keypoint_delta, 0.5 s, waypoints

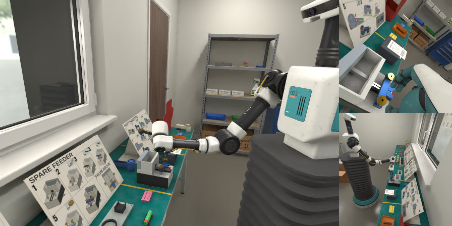R -16 501 890, -1 100 0, 28 0 96, 35, tips 14 22 124, 24 72 125, 6 72 125, -10 40 61, -22 40 55. Base. Camera 1424, 1 27 96, 100 -4 0

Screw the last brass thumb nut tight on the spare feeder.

R561463517532500504470500494t500500500i500500500m500501500r500500505l501499504 B500500500
